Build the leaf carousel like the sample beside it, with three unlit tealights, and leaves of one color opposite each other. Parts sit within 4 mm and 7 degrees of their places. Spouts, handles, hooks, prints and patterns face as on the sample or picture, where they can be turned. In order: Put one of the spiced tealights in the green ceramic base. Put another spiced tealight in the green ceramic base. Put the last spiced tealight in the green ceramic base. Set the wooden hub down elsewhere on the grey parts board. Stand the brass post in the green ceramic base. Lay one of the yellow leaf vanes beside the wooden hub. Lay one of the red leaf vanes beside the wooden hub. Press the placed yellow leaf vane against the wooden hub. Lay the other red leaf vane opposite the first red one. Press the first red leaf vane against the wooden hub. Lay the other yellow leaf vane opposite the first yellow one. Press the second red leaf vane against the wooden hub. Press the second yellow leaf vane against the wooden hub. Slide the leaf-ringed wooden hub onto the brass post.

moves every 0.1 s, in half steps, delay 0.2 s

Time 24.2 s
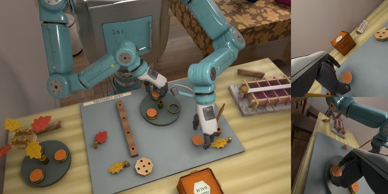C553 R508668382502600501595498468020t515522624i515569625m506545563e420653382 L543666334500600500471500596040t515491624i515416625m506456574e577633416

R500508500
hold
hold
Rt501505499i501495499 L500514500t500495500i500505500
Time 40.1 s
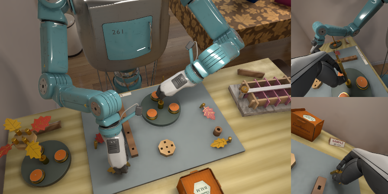C553 R481669312514599508502507400007t515531624i515562625m506544575e417645373 L513650367478592532581499559007t515470624i516440626m507455563e579636420

Rt500505500i501495500 L523468499492448490500
Rt500502499i500498499 L531472507493440488500m499499505
Rt501505498i501494498m500500498 L539480511494432485500m499499503
R500498500500498500500t501509496i501491496m500500497 L546486512493426483500m500500502
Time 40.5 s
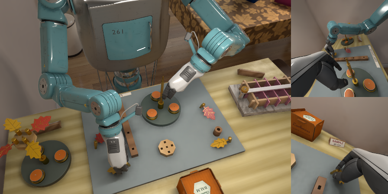C553 R481669312514599508502507400002t515535625i516558626m506544575e417645373 L518643364476595520559498581019t515477624i515429626m507457570e583633422

R503480501499490503500t501510497i501490497 L545494510495422483500m500500502
R509460501497480503500t501510497m500500497 L542498509500420483500
R526452507496460506500m500500497 L540502508503420481500
R546456512496442510500m500500497 L538504509506422483500e496462463
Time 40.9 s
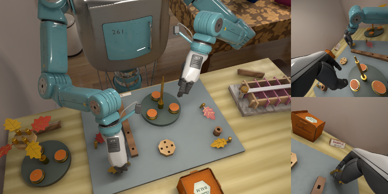C553 R481667312513599508507507400000t515535624i516557625m506544572e417645372 L528641366481598504508497600019t515477624i515428626m506457573e589630427

R556464517494432511500i502490496m500500497 L537508507509422484500e502436456
R559474518494428511500 L536510505510424483500e504408451
R559480520491426510500m500500497 L534514504513424484500e504378449
R559484520488424507500 L538516504515422488500e495364455
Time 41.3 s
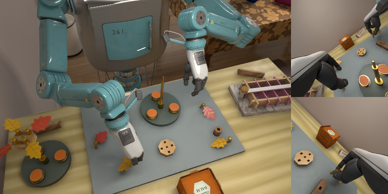C553 R490658315503600507547505412000t515535624i516557625m506544568e419638367 L536642368492600501453495588019t515477624i515428626m506457574e589623421

R559488520487422505500i501491497m500500497 L541518505515420490500e485384463
R560490521486422503500 L540520504518420491500e474416467
R562496521486424501500m500500497 L538526504519420495500e472448472
R564502520486426501500 L536530503518420497500e473466476
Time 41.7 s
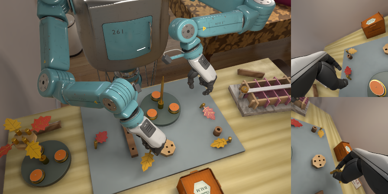C553 R503655319495600498586503450000t515535624i516557625m507544566e424632364 L544645369499600509413494548019t515477624i515428626m506457574e588598411

R555514519487436501500 L534536504519424499500e477474481
R543524515490448497500 L531538503518430502500e478480483
R523536508495466498500 L522538502514440503500e482482488
R508540503497482499500 L513538501512450502500e482490488
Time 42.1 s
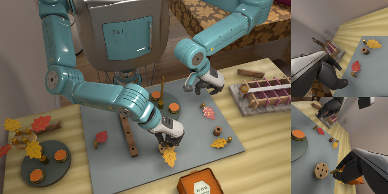C553 R515657322499599486600501497000t515535624i516557625m507544563e433628363 L552652370492597521401493492019t515477624i515428626m506457574e582590406

R500528500 L506536500508462503500e485496489
R500512500 L502534499505474502500e488500492
L502522499503488501500e491498495
hold
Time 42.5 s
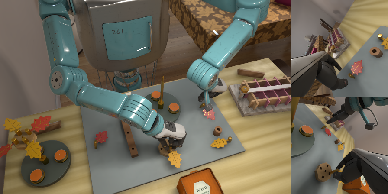C553 R517663323501599485600500509000t515535624i516557625m507544563e435629364 L554660370482596523409493459019t515477624i515428626m506457574e579587404

hold
hold
R497500499499500496500
R494504500497500488500
R490508502499500486500
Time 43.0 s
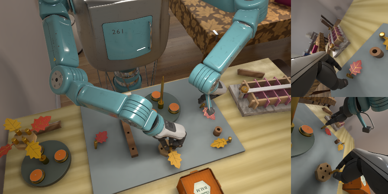C553 R517663323501599485600500509000t515535624i516557625m507544563e435629364 L554662370481595524410493456019t515477624i515428626m506457574e577587403

R494510500500500489500 L498500501
R500510500
R502508499
R500506500
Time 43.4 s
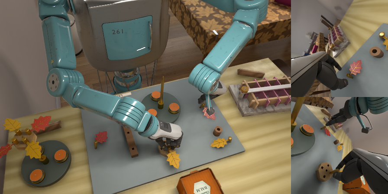C553 R516665323509598484599492509000t515535624i516557625m507544563e431633366 L554662370481595524410493456019t515477624i515428626m506457574e577587403

hold
hold
hold
hold
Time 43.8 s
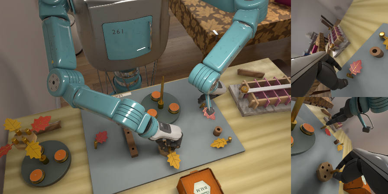C553 R516666323510598484599492509000t515535624i516557625m507544563e431634366 L554662370481595524410493456019t515477624i515428626m506457574e577587403

hold
R500504500
hold
R500506500
hold
R500504500
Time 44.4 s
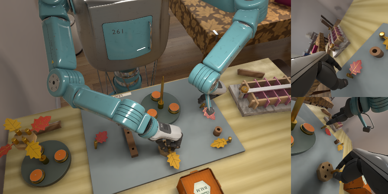C553 R516666323510598484599492509000t515535624i516557625m507544563e431634366 L554662370481595524410493456019t515477624i515428626m506457574e577587403

hold
hold
Rt501508497i501492497m500501500 L500514500t500498500i500503500
R500500500t501504499i501497499 L500526500t500495500i500506500
Rt500499500i500501500m500499500 L500530500
